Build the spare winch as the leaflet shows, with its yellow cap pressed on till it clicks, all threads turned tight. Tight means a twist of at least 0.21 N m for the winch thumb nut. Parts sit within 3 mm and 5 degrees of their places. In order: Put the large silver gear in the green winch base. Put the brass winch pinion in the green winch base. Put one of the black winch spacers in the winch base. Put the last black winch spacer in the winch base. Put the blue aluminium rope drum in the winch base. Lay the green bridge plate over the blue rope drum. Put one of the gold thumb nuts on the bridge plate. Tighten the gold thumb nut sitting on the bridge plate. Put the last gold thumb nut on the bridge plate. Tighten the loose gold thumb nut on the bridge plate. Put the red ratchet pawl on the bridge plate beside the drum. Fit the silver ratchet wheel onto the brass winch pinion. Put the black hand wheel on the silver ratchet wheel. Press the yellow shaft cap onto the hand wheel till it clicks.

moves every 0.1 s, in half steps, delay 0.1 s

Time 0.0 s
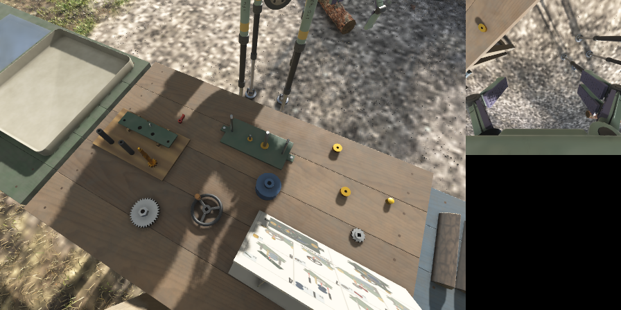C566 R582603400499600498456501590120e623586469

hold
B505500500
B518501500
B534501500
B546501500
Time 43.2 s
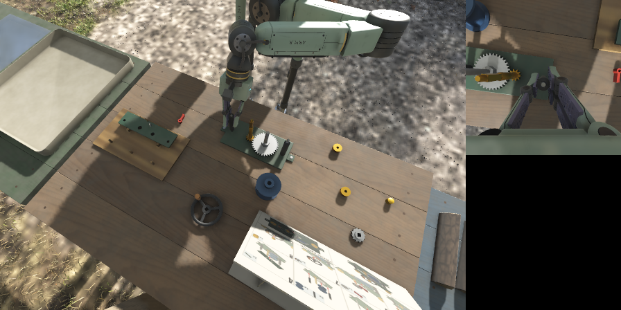C566 R498654347487593465406500535016e596601378

R500514502
hold
R500500500
hold
R500500500500500500516
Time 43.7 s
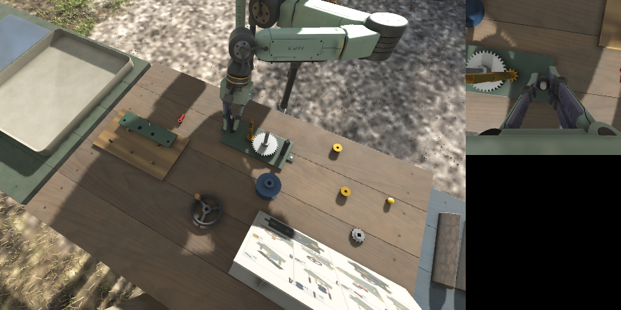C566 R498657348487593465406500535016e596604377

hold
hold
hold
hold
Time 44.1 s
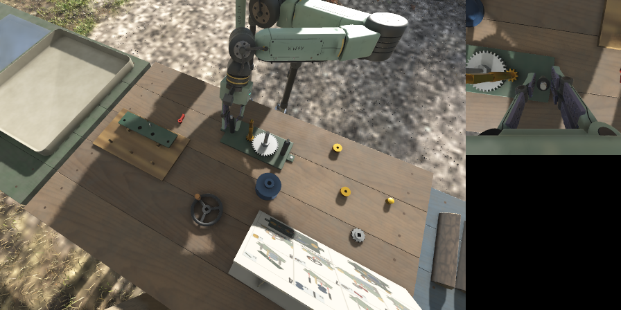C566 R498657348487593465406500535032e596604377

hold
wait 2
R500486500500500500518
R500466500
R500436500
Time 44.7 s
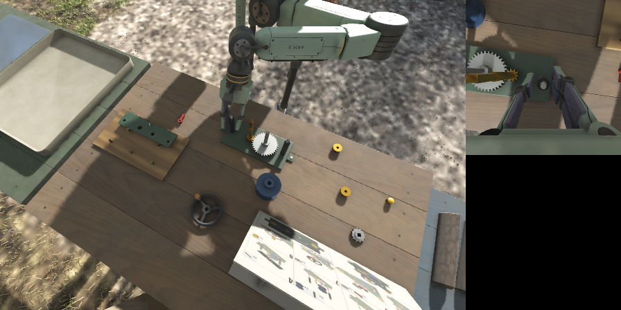C566 R498654348487593465406500535032e596602378

R500410500
R503390496
R506390491
R522412459502492500500e495474505
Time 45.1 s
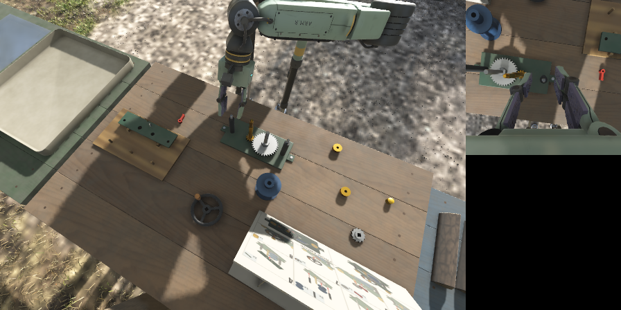C566 R498633347487593465406500535050e595593380

R540446426504486499500
R552484404504484499500
R558510395504482499500
R555526396502480498500
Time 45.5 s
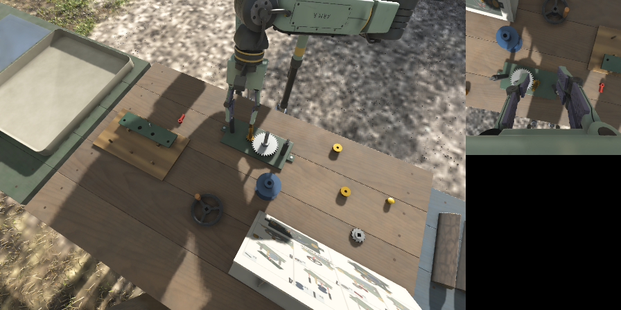C566 R508627329491594467403499524050e595593380

R556534394502480498500
R555540400500482498500
R552546404500484498500
R546552415500486500500
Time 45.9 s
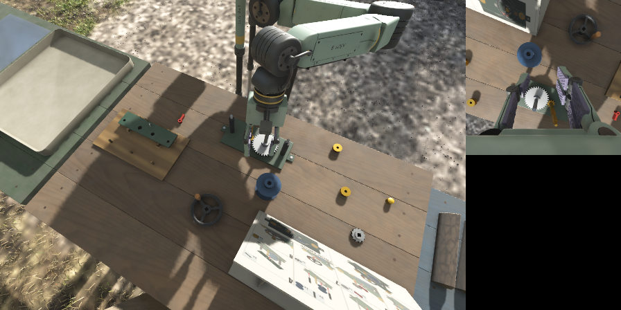C566 R518633310496595468401500513050e595596378

R537558430500486500500
R524552456
R510538479498496498500
R503522492
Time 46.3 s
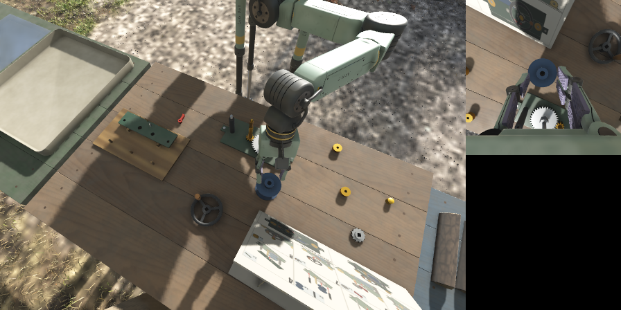C566 R525645297498595469400500505050e593602375

R500508498
hold
hold
R500518500
R500534500
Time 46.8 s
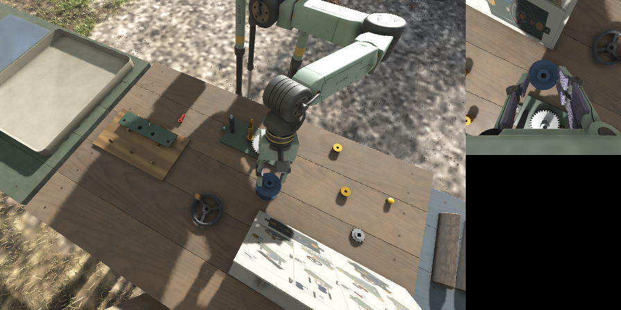C566 R525646297499595469400500504050e593603375

R500540500
R500532500
R500520500
hold
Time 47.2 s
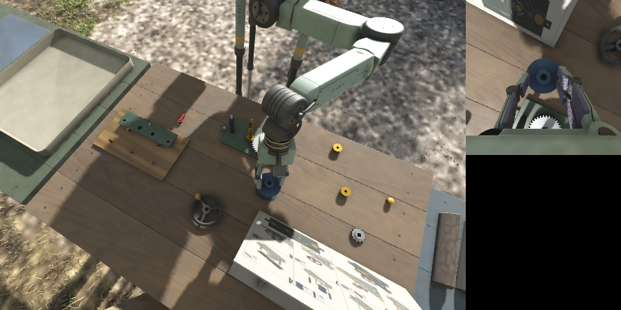C566 R525654297499595469400500504050e594606375

hold
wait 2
R500500500500500500460
R500500500500500500460
R500500500500500500460
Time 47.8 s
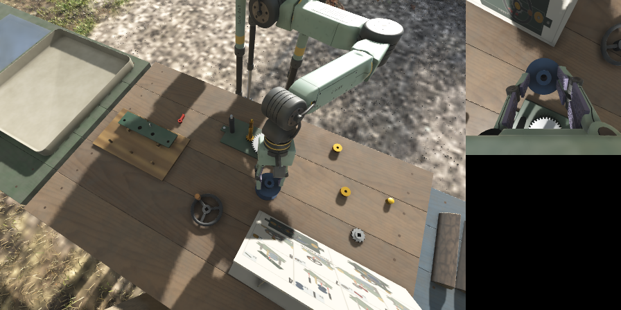C566 R525654297499595469400500504049e594606375

R500500500500500500460
R500500500500500500461
hold
hold
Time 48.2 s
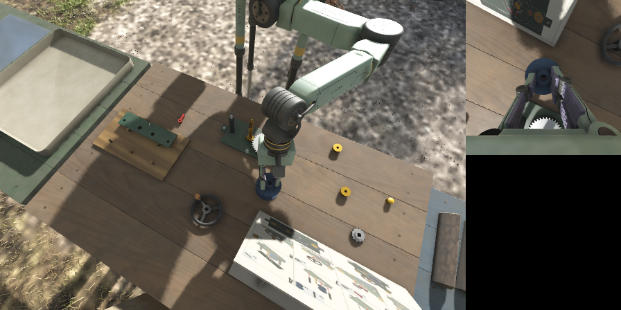C566 R525654297499595469400500504026e594606375

hold
R500498500
R500482500
R498460500
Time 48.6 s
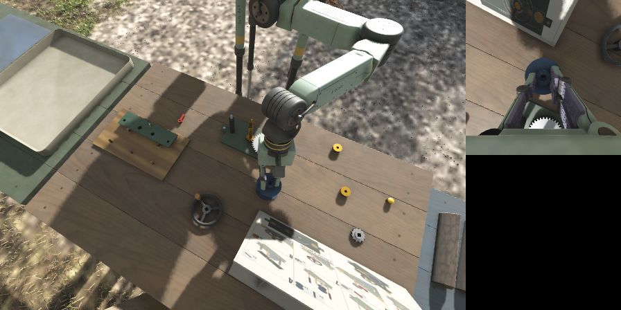C566 R525654297499595469400500504026e594606375

R495422495500502502500
R491394496500508500500e483458495
R483394515500524500500
R480414543500540500500
